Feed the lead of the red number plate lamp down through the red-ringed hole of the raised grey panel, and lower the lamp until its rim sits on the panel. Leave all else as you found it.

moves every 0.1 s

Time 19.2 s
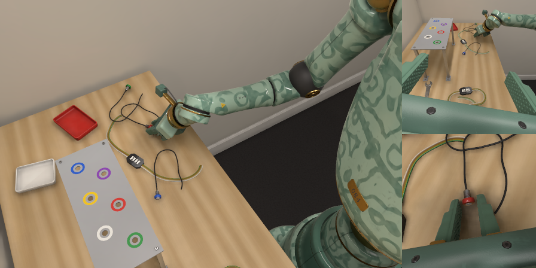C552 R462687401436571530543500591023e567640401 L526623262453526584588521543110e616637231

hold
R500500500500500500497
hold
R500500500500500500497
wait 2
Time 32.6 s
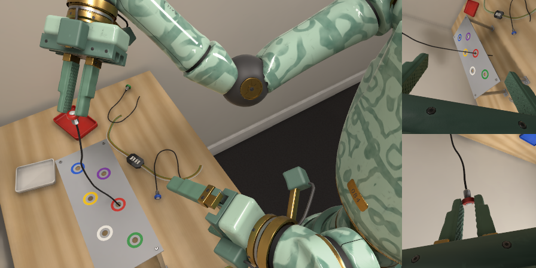C552 R453588327479561423596500474017e520599356 L497613302434550556549585481110e580638256

hold
hold
hold
R502505499
R504510499
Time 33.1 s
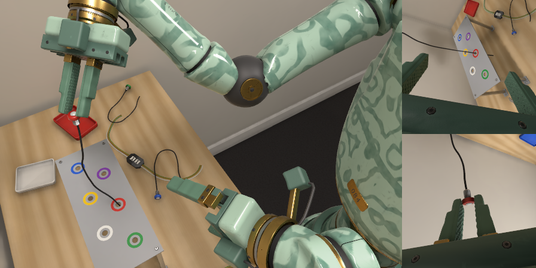C552 R454589327479561423597500474017e521600356 L497613302434550556549585481110e580638256

R505513499
R506513499
R507513498
R507512498
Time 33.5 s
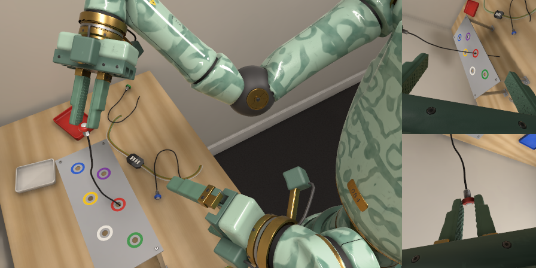C552 R456595326479561423596500474017e524604354 L497613302434550556549585481110e580639256

R508513499
R509512499
R508512498
R508512498
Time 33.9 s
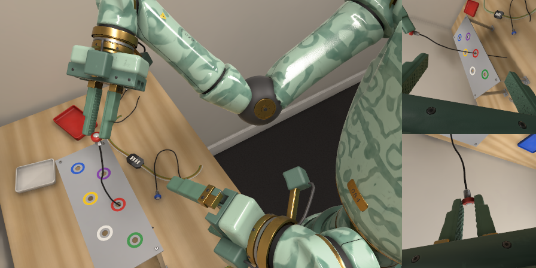C552 R459600326479561423596500474017e528609353 L497613302434550556549585481110e580638256

R507513499
R506514499
R504515499
R503516499
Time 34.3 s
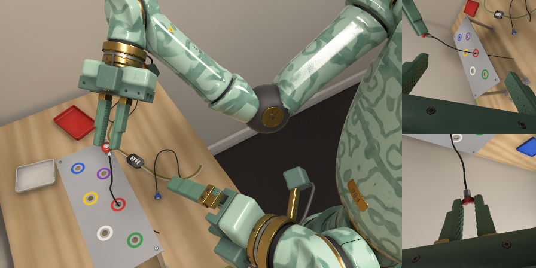C552 R462607325479561423596500474017e532613351 L497613302434550556549585481110e580638256

R503515500
R502512500e506506500
R501506500
R501502500
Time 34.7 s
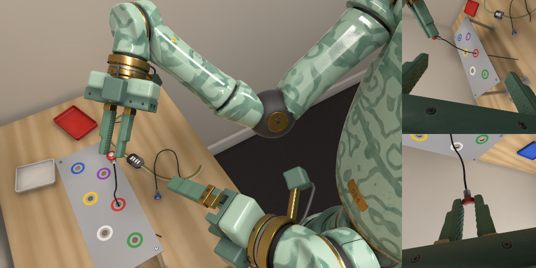C552 R462612325479561423596500474017e534615350 L497613302434550556549585481110e580638256

hold
hold
R499507500501500500500
R498516500502500500500
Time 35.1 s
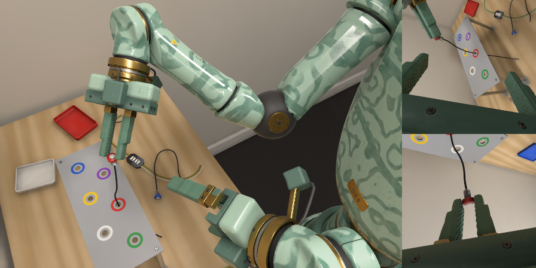C552 R462614325479562424596500474017e534615350 L497613302434550556549585481110e580638256

R498524499503500499500
R498529499505500499500e505507502
R495532498506500499500e504506503
R493533498506500499500
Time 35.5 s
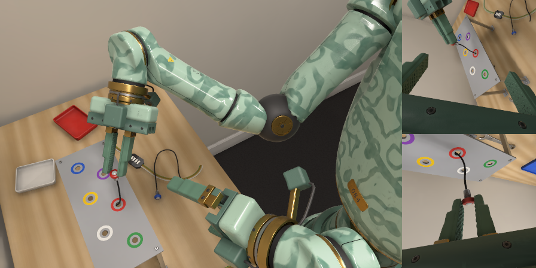C552 R461626324481566428597500474017e536617350 L497613302434550556549585481110e580638256

R493531495505500499500
R495528492505500499500
R497521492504501499500
R498514494
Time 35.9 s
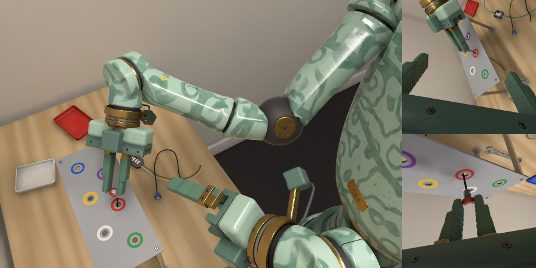C552 R458638321482571432597500474017e537616347 L497613302434550556549585481110e580638256

R499507497501500500500
hold
hold
hold
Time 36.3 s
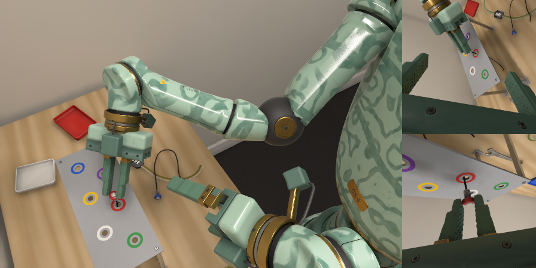C552 R458640321482572433597500474017e537616346 L497613302434550556549585481110e580638256

hold
hold
R501503499e501503502
R501506498e502505503
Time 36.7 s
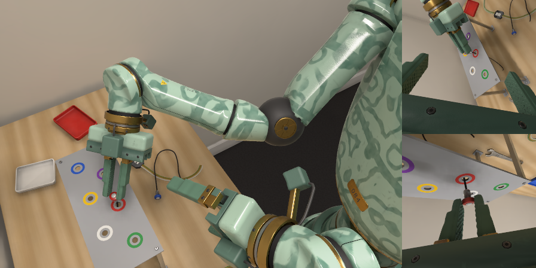C552 R458641320482572433597500474017e538616346 L497613302434550556549585481110e580638256

R501508499e502505504
R501508500e502504504
R501505500e502503502
hold
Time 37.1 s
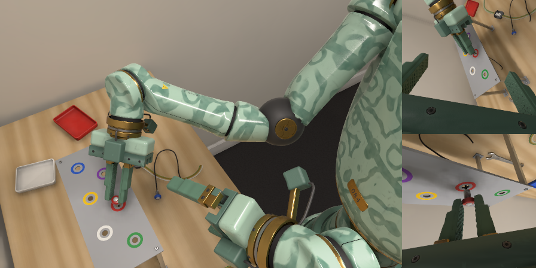C552 R458644320482572433597500474017e538618348 L497613302434550556549585481110e580638256

hold
hold
R500501500
R500502500
R500503500
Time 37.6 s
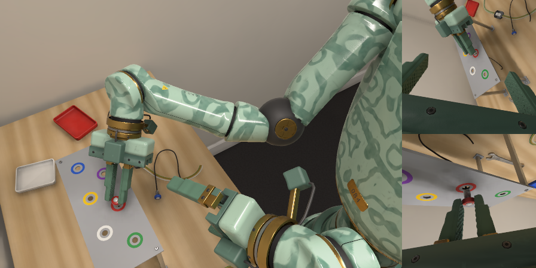C552 R458644320482572433597500474017e538618348 L497613302434550556549585481110e580639256

R501504501
R501505501
R500505500
R500505500
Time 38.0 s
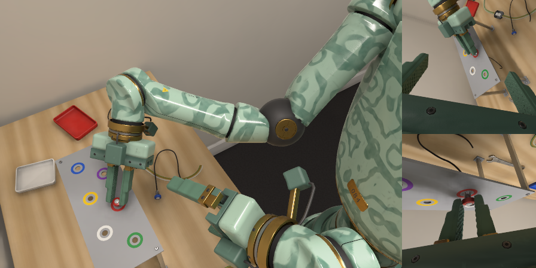C552 R458646320482572433597500474017e539618348 L497613302434550556549585481110e580639256

R501505500
R501506500
R500505500
R500506500
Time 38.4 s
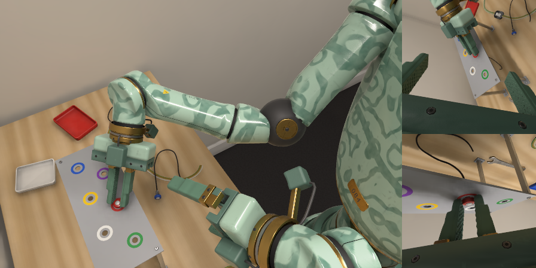C552 R458648320482572433597500474017e539618347 L498613302434550556549585481110e580638256

R500500500
hold
hold
hold
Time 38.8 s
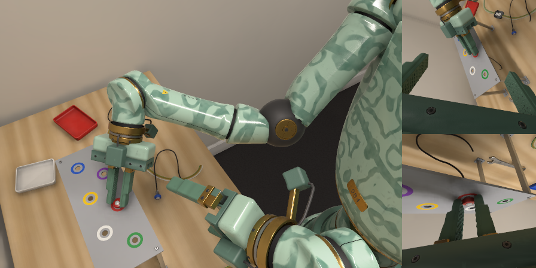C552 R458648320482572433597500474017e539618347 L497613302434550556549585481110e580639256

hold
hold
R500500500500500500519
hold
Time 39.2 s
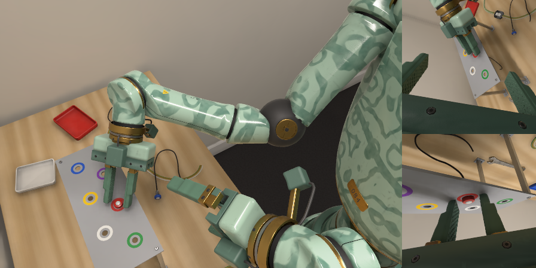C552 R458648320482572433597500474036e539618347 L497613302434550556549585481110e580639256

hold
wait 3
R500498500
R501495501
R502490505
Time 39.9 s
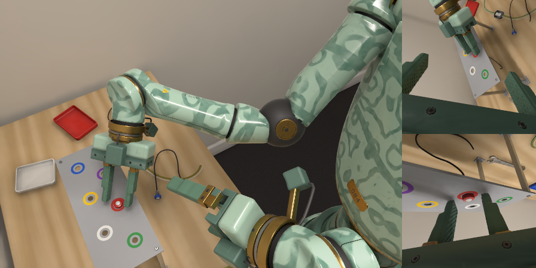C552 R458647320482572433597500474036e539618347 L497613302434550556549585481110e580639256

R503484509
R504479514
R505476518
R506475520
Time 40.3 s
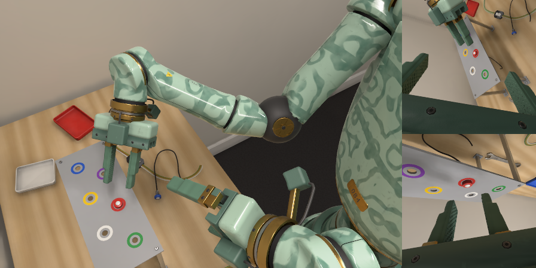C552 R460637327482572433597500474036e538620351 L497613302434550556549585481110e580639256

R506475522
R505478520
R505483517
R504488513
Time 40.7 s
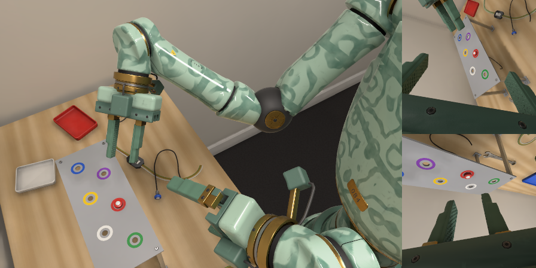C552 R462629335482572433597500474036e536621358 L497613302434550556549585481110e580639256

R503491508
R501494504
hold
R501499501
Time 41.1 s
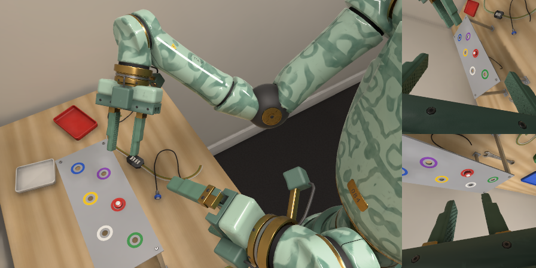C552 R462627337482572433597500474036e535622361 L497613302434550556549585481110e580639256

hold
hold
R500500500
hold
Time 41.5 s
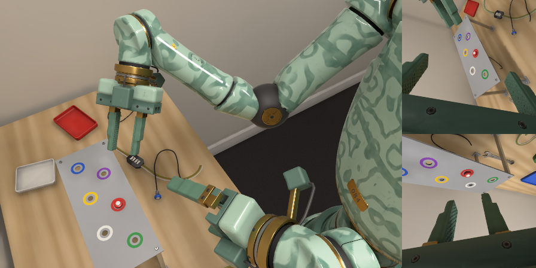C552 R462627337482572433597500474036e535622361 L497613302434550556549585481110e580639256

hold
hold
hold
hold
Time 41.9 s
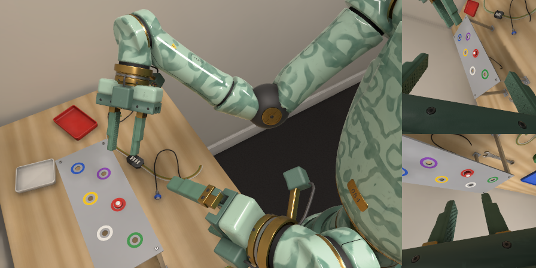C552 R462627337482572433597500474036e535622361 L497613302434550556549585481110e580639256

done
